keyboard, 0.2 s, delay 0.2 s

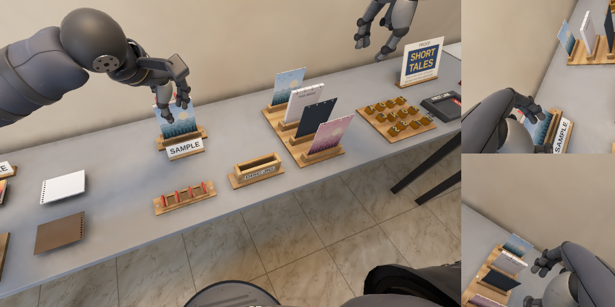R 274 219 425, 0 100 1, -27 -1 96, 36, tips 15 20 125, 24 69 126, 6 72 125, -10 40 66, -21 39 60. L -121 334 375, 0 100 0, -34 0 -94, 36, tips 15 -20 125, 24 -69 126, 6 -72 125, -10 -40 67, -22 -40 60. Base. Camera 555, 0 80 60, 100 0 0

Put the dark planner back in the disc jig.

R> a5 f34 w12 i1 q1 x18 thumb 0 -3 -1 index 0 -2 -1 middle 0 1 -1 L> d8 f19 s16 e8 x20 index 0 2 0
